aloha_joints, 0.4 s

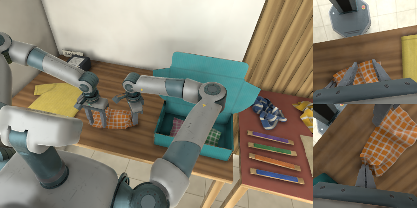R joints 101 22 -100 109 -82 82 -40, 537 -40 13, 0 0 -100, 82 58 0, 2. L joints 120 31 -118 127 105 -66 85, 458 125 37, -1 0 -100, 3 100 0, 58. Torso joints 530. Base. Camera -125 -287 840, 70 15 -70, 24 -97 3
[2.096, 0.538, -2.056, 2.223, 1.833, -1.157, 1.490, 0.45, 1.763, 0.385, -1.739, 1.901, -1.439, 1.423, -0.695, 0.02, 0.530, 0.000, 0.000, 0.000]

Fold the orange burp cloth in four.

[2.072, 0.527, -2.077, 2.235, 1.792, -1.132, 1.579, 0.45, 1.759, 0.384, -1.743, 1.898, -1.442, 1.423, -0.696, 0.01, 0.530, 0.000, 0.000, 0.000]
